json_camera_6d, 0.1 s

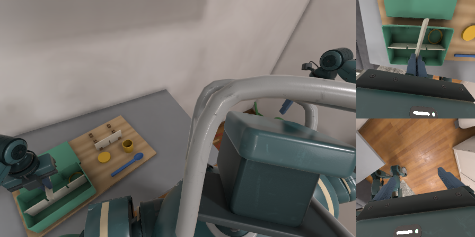R 452 -37 695, -9 67 74, 97 -12 22, 110. L -410 210 567, -8 67 74, 84 -35 41, 3. Base. Camera 725, 9 -67 -74
{"right": {"position": [0.452, -0.037, 0.695], "rotation": [-0.237, -0.732, 0.639, 0.968, -0.119, 0.222], "gripper": 0.110}, "left": {"position": [-0.410, 0.210, 0.567], "rotation": [-0.536, -0.653, 0.535, 0.840, -0.351, 0.414], "gripper": 0.003}, "base": [0.000, 0.000, 0.000]}

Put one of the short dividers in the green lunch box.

{"right": {"position": [0.452, -0.037, 0.695], "rotation": [-0.237, -0.731, 0.640, 0.968, -0.120, 0.221], "gripper": 0.110}, "left": {"position": [-0.417, 0.234, 0.552], "rotation": [-0.662, -0.585, 0.469, 0.745, -0.447, 0.494], "gripper": 0.000}, "base": [0.000, 0.000, 0.000]}
